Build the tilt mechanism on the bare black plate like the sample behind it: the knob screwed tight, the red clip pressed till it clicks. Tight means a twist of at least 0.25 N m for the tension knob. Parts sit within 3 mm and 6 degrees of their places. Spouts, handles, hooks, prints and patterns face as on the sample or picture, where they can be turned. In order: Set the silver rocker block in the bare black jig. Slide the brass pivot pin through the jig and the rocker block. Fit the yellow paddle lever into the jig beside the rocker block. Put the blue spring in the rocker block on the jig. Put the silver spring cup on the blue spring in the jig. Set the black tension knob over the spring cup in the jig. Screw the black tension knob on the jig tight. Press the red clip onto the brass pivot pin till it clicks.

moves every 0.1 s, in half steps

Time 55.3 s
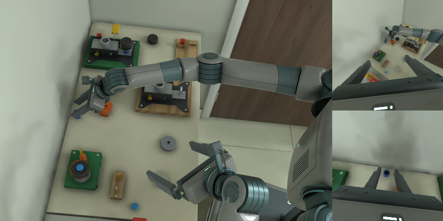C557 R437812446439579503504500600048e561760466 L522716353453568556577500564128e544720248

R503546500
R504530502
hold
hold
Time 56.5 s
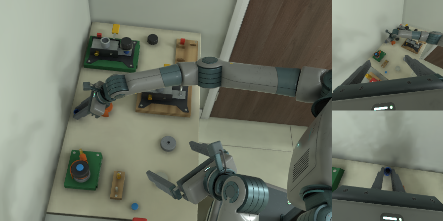C557 R437818445439579503505500600025e562764465 L522716353453568556577500564128e544720248

R504464502
R505432503
R514408504
R540396511
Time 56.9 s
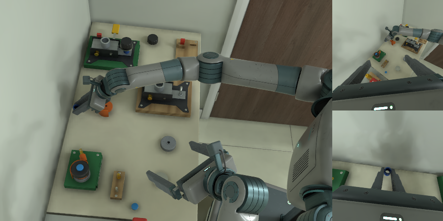C557 R438808446438579503505500600025e562760468 L522716353453568556577500564128e544720248

R571400519
R604424531
R626448535
R639468538
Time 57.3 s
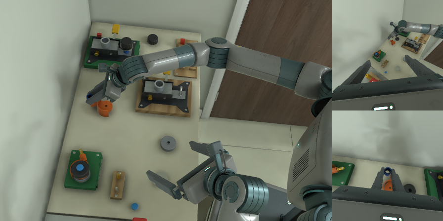C557 R454795450438578503505500600025e569758484 L522716353453568556577500564128e544720248

R644476539
R644478539
R645478540
R645482540
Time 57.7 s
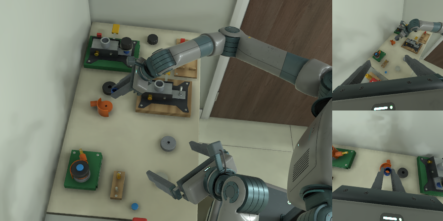C557 R477792456438578503505500600025e582761502 L522716353453568556577500564128e545720248

R645484540
R645488540
R645492540
R645494540
